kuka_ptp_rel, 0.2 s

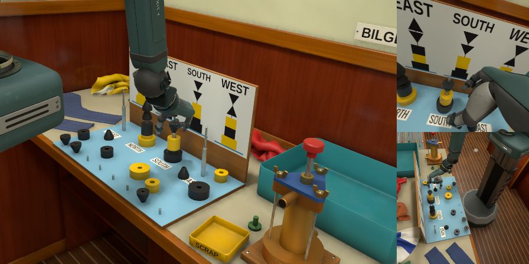R joints 5 62 109 -34 40, 619 -14 952, 24 37 -90, 81 -58 -2, 42, tips 15 7 124, 15 86 126, 6 43 74. Torso joints 868. Camera -267 -483 1400, 83 37 -41, 43 -90 6

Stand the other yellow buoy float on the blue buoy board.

PTP_REL {A1 -1.53, A2 4.85, A3 3.76, A4 -11.35, A5 4.32}
GRIP(42.4)
